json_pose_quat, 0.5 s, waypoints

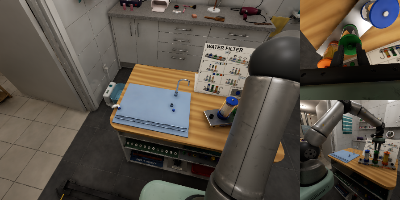R 577 -214 181, 0 0 -100, 34 94 0, 27. Base. Camera 7 167 712, 63 14 -77, 22 -98 0
{"arm": {"position": [0.577, -0.214, 0.181], "rotation": [0.000, 0.172, 0.985, -0.001], "gripper": 0.027}, "base": [0.000, 0.000, 0.000]}

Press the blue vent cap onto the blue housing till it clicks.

{"arm": {"position": [0.574, -0.184, 0.225], "rotation": [0.000, 0.171, 0.985, -0.001]}}
